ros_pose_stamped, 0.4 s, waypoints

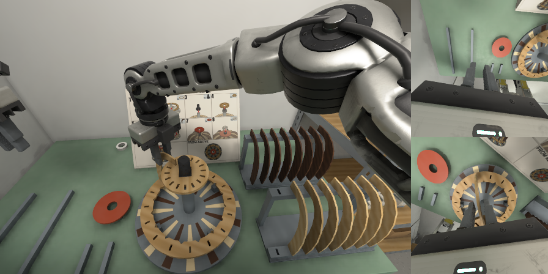R 444 132 180, -1 -1 -100, 80 -60 0, 20. L 379 420 272, 0 0 -100, -2 -100 0, 18. Base. Head 2 38. Camera 126 4 506, 78 3 -62, 4 -100 0
right_pose: {position: {x: 0.4444, y: 0.1319, z: 0.1801}, orientation: {x: 0.896, y: 0.445, z: -0.005, w: 0.001}}
right_gripper: {position: 0.0203}
left_pose: {position: {x: 0.3794, y: 0.4204, z: 0.2715}, orientation: {x: -1.000, y: 0.009, z: 0.001, w: 0.000}}
left_gripper: {position: 0.0185}
base: {forward: 0.0000, left: 0.0000, turn_left: 0.000}
head: {pan: 0.042, tilt: 0.669}

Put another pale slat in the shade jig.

right_pose: {position: {x: 0.4445, y: 0.1318, z: 0.1920}, orientation: {x: 0.896, y: 0.445, z: -0.006, w: 0.002}}
right_gripper: {position: 0.0205}
left_pose: {position: {x: 0.3794, y: 0.4205, z: 0.2715}, orientation: {x: -1.000, y: 0.009, z: 0.001, w: 0.000}}
